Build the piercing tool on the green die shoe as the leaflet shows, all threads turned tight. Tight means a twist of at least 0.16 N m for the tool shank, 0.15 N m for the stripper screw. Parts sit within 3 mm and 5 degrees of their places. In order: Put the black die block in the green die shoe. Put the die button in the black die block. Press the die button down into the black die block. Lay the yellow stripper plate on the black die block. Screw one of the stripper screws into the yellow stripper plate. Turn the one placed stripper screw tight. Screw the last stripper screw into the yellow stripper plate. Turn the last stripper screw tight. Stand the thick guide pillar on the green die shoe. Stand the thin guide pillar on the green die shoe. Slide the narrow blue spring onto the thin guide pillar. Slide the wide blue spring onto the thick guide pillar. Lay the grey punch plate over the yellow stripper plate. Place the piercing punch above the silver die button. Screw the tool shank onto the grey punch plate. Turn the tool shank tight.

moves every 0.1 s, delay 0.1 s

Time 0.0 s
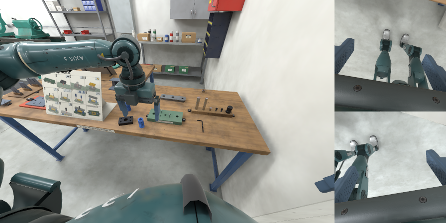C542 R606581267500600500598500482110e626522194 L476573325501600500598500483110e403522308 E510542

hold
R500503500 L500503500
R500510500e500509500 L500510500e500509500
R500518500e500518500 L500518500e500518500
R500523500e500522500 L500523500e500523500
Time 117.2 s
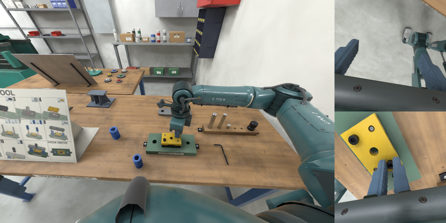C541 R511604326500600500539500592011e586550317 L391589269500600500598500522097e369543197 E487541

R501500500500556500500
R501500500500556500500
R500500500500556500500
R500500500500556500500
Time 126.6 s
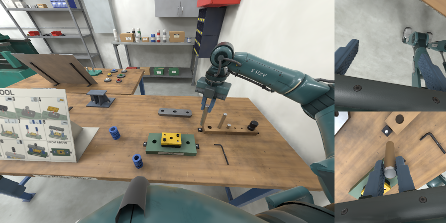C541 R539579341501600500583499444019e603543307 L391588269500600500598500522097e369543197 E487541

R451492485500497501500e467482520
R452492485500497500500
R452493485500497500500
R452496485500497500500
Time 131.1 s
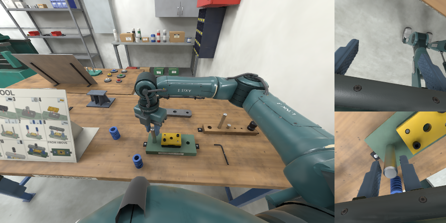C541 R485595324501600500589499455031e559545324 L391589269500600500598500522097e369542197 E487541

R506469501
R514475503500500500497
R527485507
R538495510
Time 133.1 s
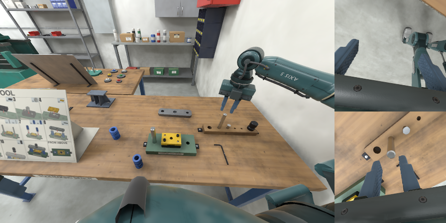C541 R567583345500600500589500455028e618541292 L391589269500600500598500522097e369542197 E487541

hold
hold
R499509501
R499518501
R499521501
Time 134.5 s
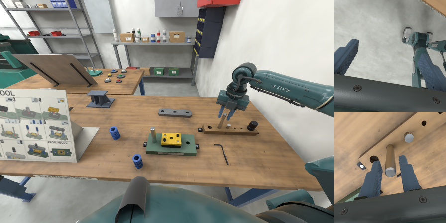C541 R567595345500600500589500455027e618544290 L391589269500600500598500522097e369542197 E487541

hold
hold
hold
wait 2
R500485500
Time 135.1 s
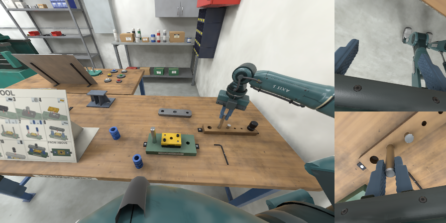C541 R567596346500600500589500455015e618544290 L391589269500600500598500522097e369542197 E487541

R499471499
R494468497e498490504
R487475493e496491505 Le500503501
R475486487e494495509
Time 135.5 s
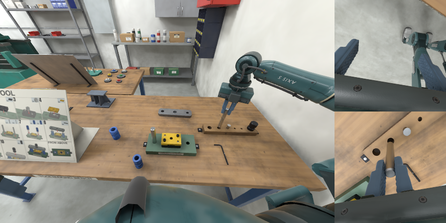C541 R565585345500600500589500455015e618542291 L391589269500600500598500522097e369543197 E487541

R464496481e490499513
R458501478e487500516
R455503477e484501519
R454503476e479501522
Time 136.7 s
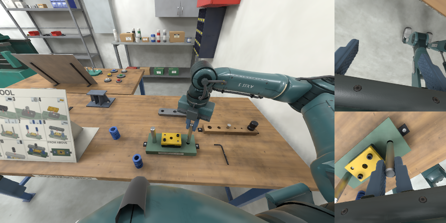C541 R523587322500600500589500455015e597541311 L391589269500600500598500522097e369543197 E487541

hold
R500501500
R500503501
R500504501
R500505501
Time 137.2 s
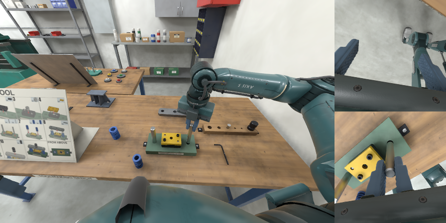C541 R523588322500600500589500455015e597542311 L391589269500600500598500522097e369543197 E487541

R500505500
R500505500
R500505500
R500505500
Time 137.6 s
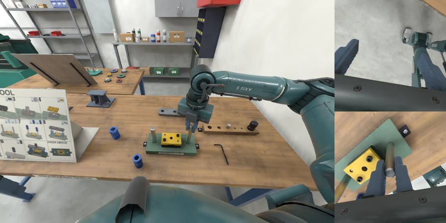C541 R523590322500600500589500455015e597543311 L391589269500600500598500522097e369543197 E487541

R500505500
R500505500
R501505500
R501505500
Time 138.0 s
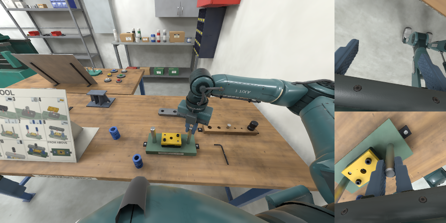C541 R523593322500600500589500455015e597544311 L391589269500600500598500522097e369543197 E487541

R500505500
R500505500
R500504500500500500512
hold
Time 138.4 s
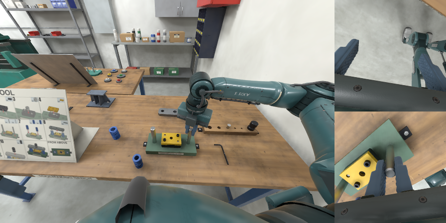C541 R523595322500600500589500455015e597545311 L391589269500600500598500522097e369543197 E487541

hold
hold
hold
hold
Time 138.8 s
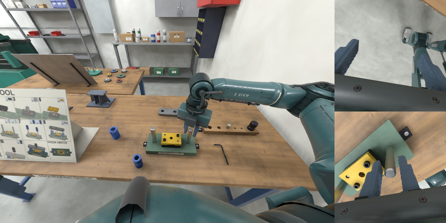C541 R523595322500600500589500455027e598545311 L391589269500600500598500522097e369543197 E487541

hold
hold
hold
R500485499
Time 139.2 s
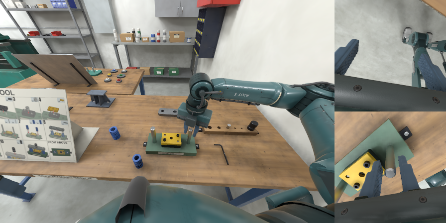C541 R523595322500600500589500455027e598545311 L391589269500600500598500522097e369543197 E487541

R499472499
R495471498500498500500
R490478496500496500525
R479489492500492500500
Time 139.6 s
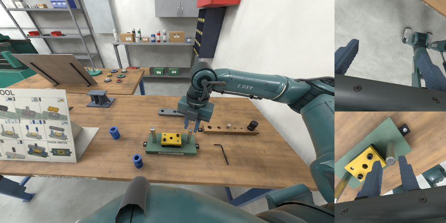C541 R522587322500600500590500456027e596542312 L391589269500600500598500522097e369543197 E487541

R468500487500487500500
R460508484500484500500e462500518
R457512483500483500500
R457514483500483500500
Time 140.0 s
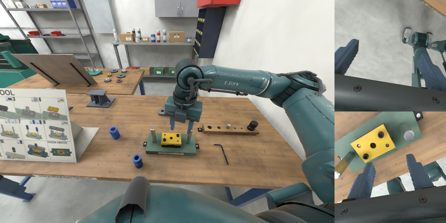C541 R510585317500600500596500472052e584541318 L391589269500600500598500522097e369543197 E487541

R457515483500484500500
R457515483500484500500
R457515483500483501500
R457514483500483501500
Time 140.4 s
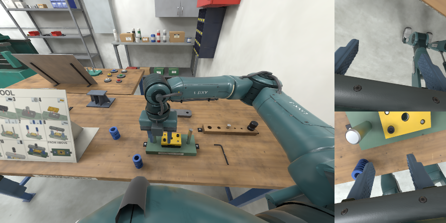C541 R491592309501600500600499497052e564544324 L391589269500600500598500522097e369543197 E487541

R459514483500484500500
R466512486500487500500
R475508490500490501500
R487504495
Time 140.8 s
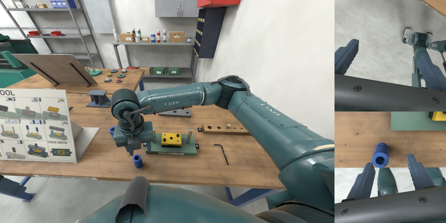C541 R474598302501600500598499520052e546547324 L391589269500600500598500522097e369543197 E487541

hold
R500500500500500500500
hold
R500501500
R501509499
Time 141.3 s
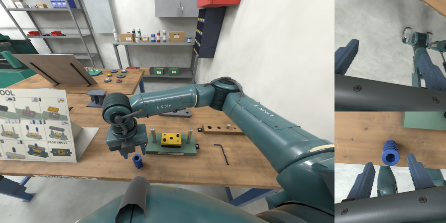C541 R470599301500600500597500525052e542547323 L391589269500600500598500522097e369543197 E487541

R501518499
R501520499
R500518500
R500515500
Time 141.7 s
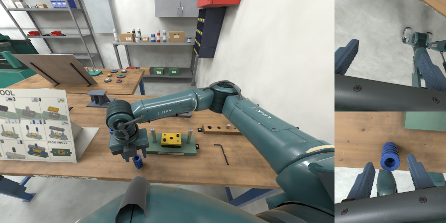C541 R470605301500600500597500525052e542550323 L391589269500600500598500522097e369543197 E487541

R500513500500500500469
R500508500
hold
hold
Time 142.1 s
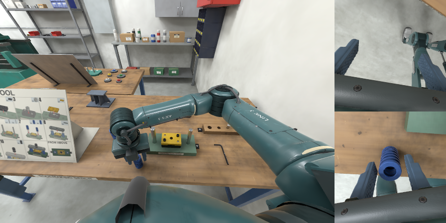C541 R470610301500600500597500525041e542553323 L391589269500600500598500522097e369543197 E487541

R500500500
hold
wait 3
R500496500
R501490500
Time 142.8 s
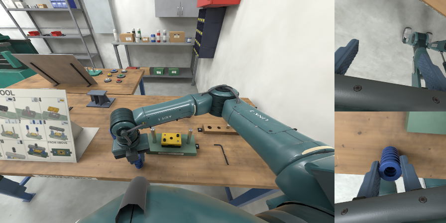C541 R470610301500600500597500525031e543553323 L391589269500600500598500522097e369543197 E487541

R506478502500498500500
R514469506500495500500
R526468511500491500500
R536471515500487500500
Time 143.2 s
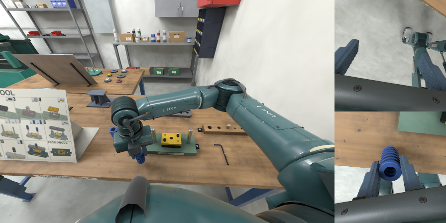C541 R475600302500600500595500530031e546548324 L391589269500600500598500522097e369543197 E487541

R541473517500486500500
R543474517500485500500
R543474517500485500500
R542473517500485499500
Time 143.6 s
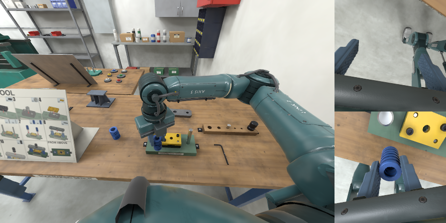C541 R493588310499600500587500550031e564542324 L391589269500600500598500522097e369543197 E487541

R542473518500485499500
R542475518500485500500
R543480518500485500500
R542487517500486499500
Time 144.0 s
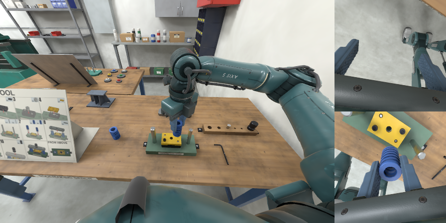C541 R511577317499600500573500568031e583538319 L391589269500600500598500522097e369543197 E487541

R532497512500489499500
R519504507500493500500
R508504504500497500500
hold
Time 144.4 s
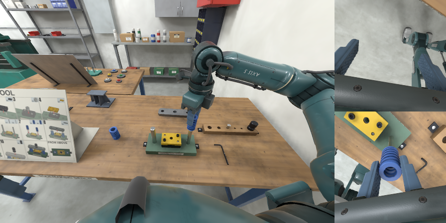C541 R523576322500600500563500578031e596539312 L391589269500600500598500522097e369543197 E487541

hold
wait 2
R500500500
R500502500
R499504501500500499500
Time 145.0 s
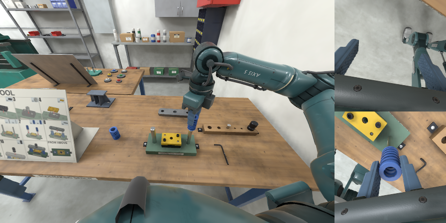C541 R523577322500600500563500578031e596539312 L391589269500600500598500522097e369543197 E487541

R499505501
R500505501
R500505500
R500505500
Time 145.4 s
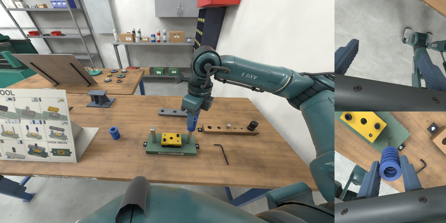C541 R523579323501600500563500578031e596540312 L391589269500600500598500522097e369543197 E487541

R500506500
R500505500
R500503500
hold
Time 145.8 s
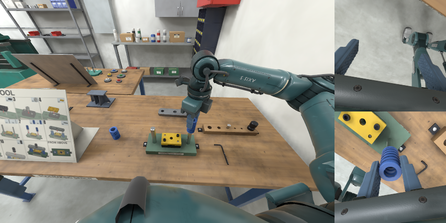C541 R523581323501600500563500578031e596541312 L391589269500600500598500522097e369543197 E487541

hold
hold
R500508500e502500499
R500517500
R500523500
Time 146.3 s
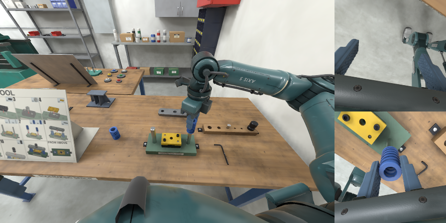C541 R523583323501600500563500578031e596541312 L391589269500600500598500522097e369543197 E487541

R500524500
R501525500
R501525500
R500523500
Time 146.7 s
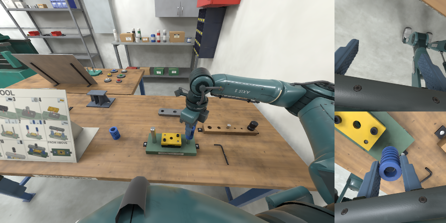C541 R523593323501600500563500578031e597546311 L391589269500600500598500522097e369543197 E487541

R500520500
R500514500
R500510500500500500512
hold
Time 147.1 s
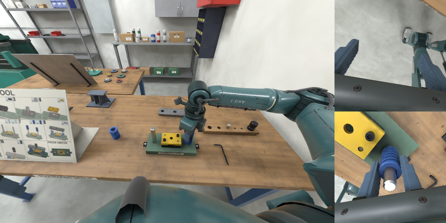C541 R523602322501600500563500578031e597550311 L391589269500600500598500522097e369543197 E487541

hold
R500499500
hold
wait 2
R500490500 L510501509500500500460
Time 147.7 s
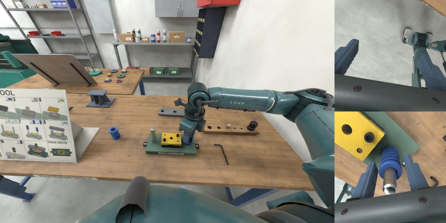C541 R523603323501600500563500578043e597550311 L391589269500600500598500522097e369543197 E487541

R500478500 L520503518500500500460
R500467500 L530505527500500500462
R501461500 L537506533
R505466498 L540507536500499500500
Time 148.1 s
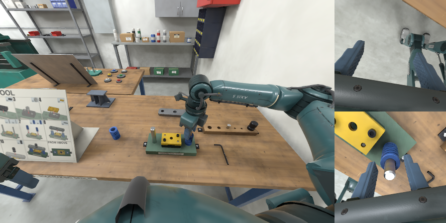C541 R523595323501600500563500578043e597547311 L399590276500600500598500522076e366541208 E487541

R511478495 L540506537
R523495489 L540506538501499499500e507491563
R533507485 L538506539
R533512486 L533505542
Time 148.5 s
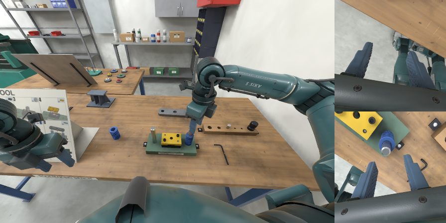C541 R529585320501600500563500578043e602542308 L416593292500600500597500523056e366537236 E487541

R526510489 L527506546
R514506493500500500500 L520507550500499499500
L515506552
L513506553e526499540
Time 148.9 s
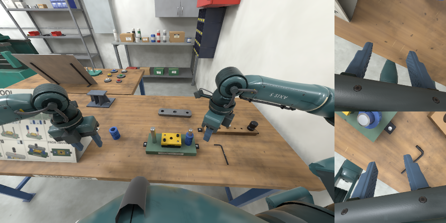C541 R539589315500600500563500578043e612544298 L428596312500600500597500524056e374537260 E487541

L512506551501500500500
L509505543
L506503532
L503501518
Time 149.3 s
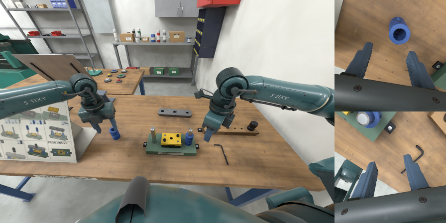C541 R539589315500600500563500578043e612544298 L434599333500600500597500525056e386537275 E487541

hold
L499500501
hold
L499502500
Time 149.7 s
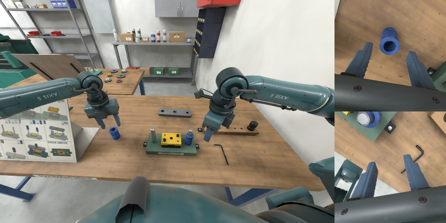C541 R539589315500600500563500578043e612544298 L435599337500600500597500525056e388538278 E487541

L499509499
L499517499
L499520499
L500518500
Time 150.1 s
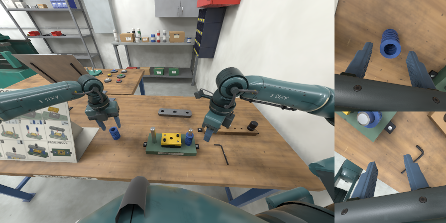C541 R539589315500600500563500578043e612544298 L434603337500600501597500525056e388539278 E487541

L500515500
L500513500500499500469
L500508500
hold
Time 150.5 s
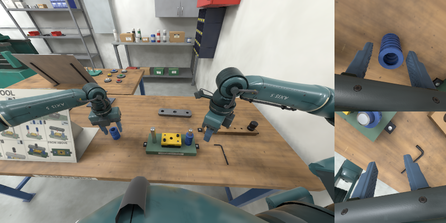C541 R539589315500600500563500578043e612544298 L434610337500600500597500525051e389543279 E487541

hold
L500500500
hold
hold
L500496500
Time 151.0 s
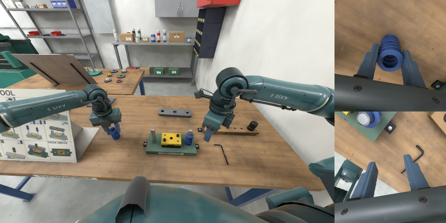C541 R539589315500600500563500578043e612544298 L434610337500600500597500525036e389543279 E487541

L501490500
L506478499500498500500
L513469497500495500500
L525467494500490500500
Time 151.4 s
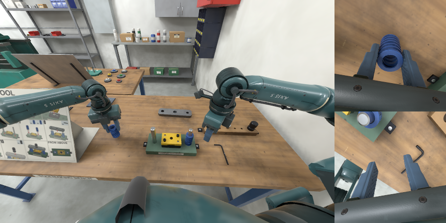C541 R540589315500600500563500578043e612544298 L436604337500600501596500528036e389541279 E487541

L535470492500486500500
L540472491500484500500e517483513
L540473491500483500500e519482513
Re500497500 L541473490500483500500
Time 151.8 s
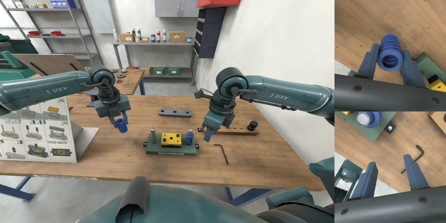C541 R539589315500600500563500578043e612544298 L451591333500600501588500547036e394534283 E487541

L541472490500483500500
L541472491500483500500
L541475491500483500500
L540481491500483500500
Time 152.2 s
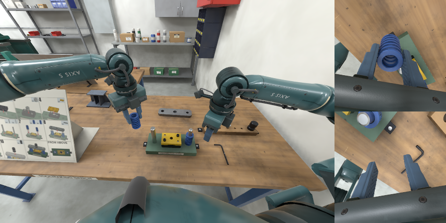C541 R539589315500600500563500578043e612543298 L469579329500600501573500568036e404527289 E487541

L538490491500484500500
L528499493500488500500
L517505496500493499500
L507504499500497499500
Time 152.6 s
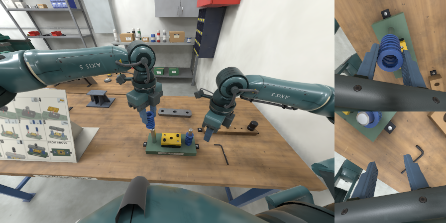C541 R539589315500600500563500578043e612543298 L484576326499600501558500582036e415523293 E487541

hold
L500500500
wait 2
L500502500
L500504500
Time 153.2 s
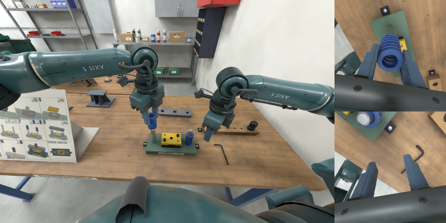C541 R539589315500600500563500578043e612543298 L485577326500600501556499583036e417523294 E487541

L499505500
L499505500
L500505501
L500504501
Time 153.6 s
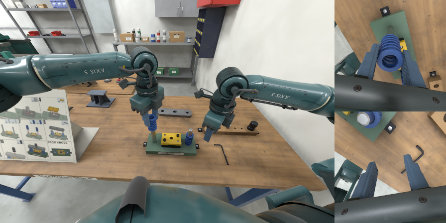C541 R539589315500600500563500578043e612543298 L484579326500600501556500583036e416524294 E487541

L500504500
L500504500
L500503500
hold
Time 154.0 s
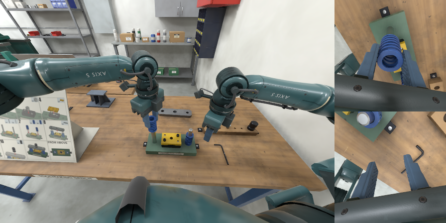C541 R539589315500600500563500578043e612543298 L484581326500600501556500583036e416525294 E487541

hold
hold
L500508500
L500517500
L500523499
